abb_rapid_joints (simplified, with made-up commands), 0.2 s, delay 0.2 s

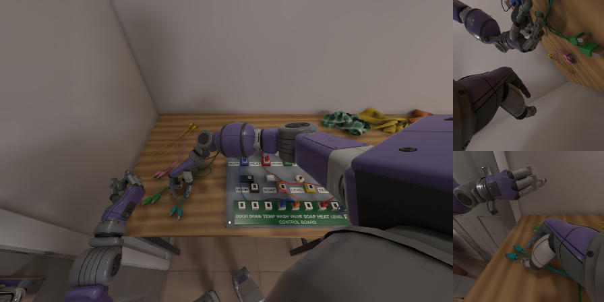R joints 65 31 -81 73 121 -55 -32, 380 3 884, -61 32 -73, 46 89 0, 13, tips 15 27 124, 15 67 125, 6 43 74, -10 40 66. L joints -2 24 -17 117 8 -1 -79, 458 138 1000, 98 22 4, -21 98 -5, 12, tips 15 -27 124, 15 -66 125, 6 -43 74, -10 -40 66. Torso joints 517. Base. Head -28 50. Camera 98 -36 1409, 57 -30 -77, -47 -88 0
T_ROB_R: MoveAbsJ [65.1,30.6,-80.6,73.1,120.7,-55.2,-32.0], v10, fine, tool0;
T_ROB_R: g_MoveTo 12.6;
T_ROB_R: Set_thumb [15.2,27.4,124.1];
T_ROB_R: Set_index [15.0,66.7,125.5];
T_ROB_R: Set_middle [6.5,43.2,74.0];
T_ROB_R: Set_ring [-10.0,39.9,65.6];
T_ROB_L: MoveAbsJ [-1.9,23.9,-16.7,116.9,8.0,-1.2,-79.3], v10, fine, tool0;
T_ROB_L: g_MoveTo 12.3;
T_ROB_L: Set_thumb [14.8,-27.5,124.0];
T_ROB_L: Set_index [14.9,-66.4,125.3];
T_ROB_L: Set_middle [6.5,-43.2,74.0];
T_ROB_L: Set_ring [-9.8,-40.3,65.8];
Set_torso [517.2];
Set_base [0.0,0.0,0.0];
Set_head [-28.0,49.9];

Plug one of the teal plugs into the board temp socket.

T_ROB_R: MoveAbsJ [64.5,30.9,-80.8,74.0,120.2,-54.3,-31.6], v20, fine, tool0;
T_ROB_R: g_MoveTo 12.9;
T_ROB_R: Set_thumb [15.2,27.1,124.0];
T_ROB_R: Set_index [14.7,66.3,125.5];
T_ROB_R: Set_middle [6.4,43.2,74.1];
T_ROB_R: Set_ring [-10.1,40.3,65.6];
T_ROB_L: Set_thumb [14.8,-27.4,124.0];
T_ROB_L: Set_index [14.8,-66.0,125.9];
T_ROB_L: Set_middle [6.4,-43.3,74.2];
T_ROB_L: Set_ring [-9.8,-40.3,65.9];
Set_base [0.0,0.1,0.0];
